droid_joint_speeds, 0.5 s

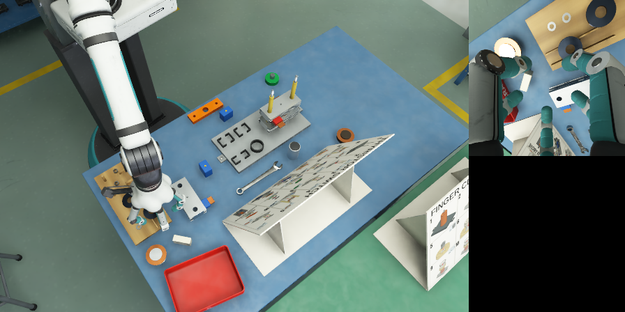R joints 21 47 84 -6 47 -109, 643 -243 122, 2 -9 -100, -4 100 -9, 72, tips 0 -44 147, 42 -14 147, 26 36 146, -26 36 147, -42 -14 147. Torso joints 723. Base. Camera 1035 -326 1025, -36 33 -87, 67 74 0

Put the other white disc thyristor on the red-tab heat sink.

[0.20, 0.71, -1.04, 0.28, 0.45, 0.00, 0.54, 0.000, 0.000, 0.000, 0.000, 0.000, 0.000, 0.000, 0.000, 0.000, 0.000, 0.000, 0.000, 0.000, 0.000, 0.000, 0.000, 0.000, 0.000, 0.000]
